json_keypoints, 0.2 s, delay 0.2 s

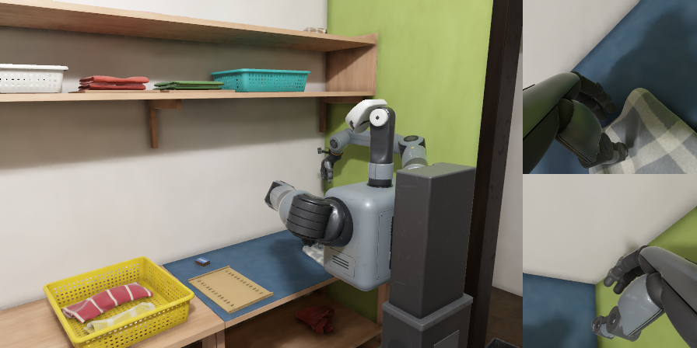R 701 -419 274, 0 0 -100, 91 -42 0, 45, tips 17 16 124, 26 78 124, 6 78 125, -15 78 121. L 569 -233 32, -1 1 -100, -100 9 1, 45, tips 17 -16 124, 26 -77 124, 6 -77 125, -15 -77 121. Base. Camera -601 804 663, 82 -53 -20, -55 -84 -2
{"right": {"points": [701.0, -418.5, 394.5, 671.5, -405.3, 274.4, 730.7, -432.8, 274.6], "thumb": [16.8, 15.9, 123.9], "index": [26.3, 77.6, 124.4], "middle": [5.6, 77.8, 124.6], "ring": [-15.3, 77.7, 121.0]}, "left": {"points": [571.1, -234.4, 152.0, 537.0, -230.5, 32.5, 601.8, -236.4, 31.6], "thumb": [16.9, -15.7, 123.5], "index": [26.3, -77.3, 124.2], "middle": [5.6, -77.3, 124.5], "ring": [-15.3, -77.3, 121.1]}, "base": [0.0, 0.0, 0.000]}

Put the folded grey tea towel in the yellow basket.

{"right": {"points": [701.1, -418.4, 394.5, 671.5, -405.2, 274.4, 730.7, -432.7, 274.6], "thumb": [16.9, 16.0, 123.9], "index": [26.9, 78.5, 124.6], "middle": [5.6, 78.0, 124.6], "ring": [-15.0, 77.9, 120.5]}, "left": {"points": [570.1, -234.5, 148.3, 535.9, -230.6, 28.7, 601.1, -236.6, 27.9], "thumb": [16.9, -15.1, 123.2], "index": [26.3, -76.9, 124.1], "middle": [5.6, -77.9, 124.4], "ring": [-15.2, -78.1, 121.0]}}
